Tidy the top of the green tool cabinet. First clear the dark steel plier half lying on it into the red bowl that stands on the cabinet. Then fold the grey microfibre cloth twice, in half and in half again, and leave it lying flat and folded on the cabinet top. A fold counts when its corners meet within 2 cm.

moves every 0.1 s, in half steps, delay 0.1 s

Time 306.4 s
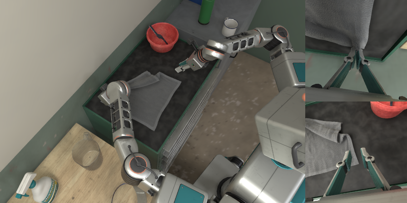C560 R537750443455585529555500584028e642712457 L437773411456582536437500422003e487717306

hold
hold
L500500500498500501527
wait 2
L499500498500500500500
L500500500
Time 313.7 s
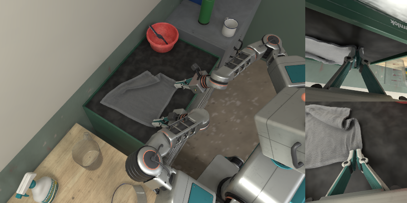C560 R536773431439571535550500587004e643729459 L506773375435571526463499407003e495691304

R527464469495500489500 L526464472497506488500
R537468460493502486500 L534470464493508486500
R542476453490500483500 L539476457492510484500
R548484448490500483500 L541486452491510482500
R550492447489500481500 L545490450491512482500
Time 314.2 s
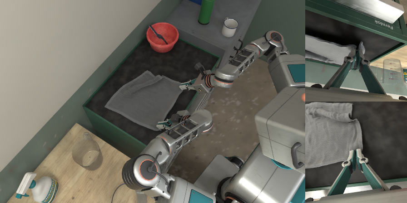C560 R542767424445577532550500587004e642722459 L512767369443577526458500409003e493688297

R548496448490500483500 L544496453490510483500
R543500451491500482500 L539498457490510483500
R537500460493500486500 L534502464491508486500e483514477
R528500471494500487500 L526502472494506487500
R519502480 L517502481496504491500
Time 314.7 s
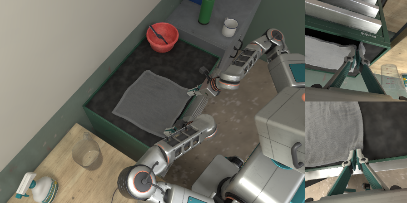C560 R551766414454585527550500587004e640718458 L521766360454585525452500412003e490689290

R512502488 L510500489
R507502492498500496500
R503500496
hold
hold
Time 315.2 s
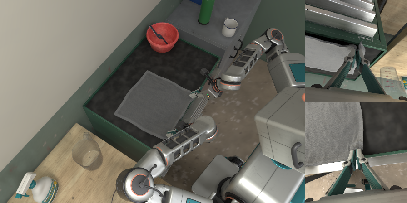C560 R553766412457587525550499587004e639717457 L522766358456587525451500413003e489690288

R495494503 L496496502
R488488508 L489488505499502498500
R474476515496500497500 L474474515498502496500
R460462523496500495500 L458462524497500493500
R441448535494500492500 L439450536493500490500
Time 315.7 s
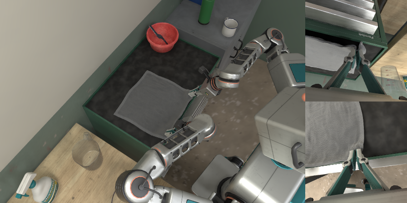C560 R551764413458587524550500587004e638716457 L520763359458587524450500413003e488690287

R428440543496500491500 L426440544492500488500
R414438552495500489500 L411438551492502488500
R405440556492502488500 L402442555493502486500
R399454562492502488500 L396454561493502486500
R395470563492502488500 L391468563492500484500
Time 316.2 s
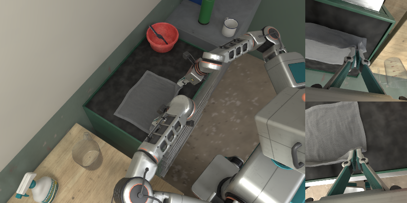C560 R535752423465592520550500586004e630709453 L504752369466592519450499413003e488688282

R393492564492500488500 L389490564492500484500
R391510565492500488500 L387510565490502485500
R393530564494500487500 L391530563491502486500
R397548562494502487500 L394546561493502486500
R406564558495502489500 L402562555494500487500
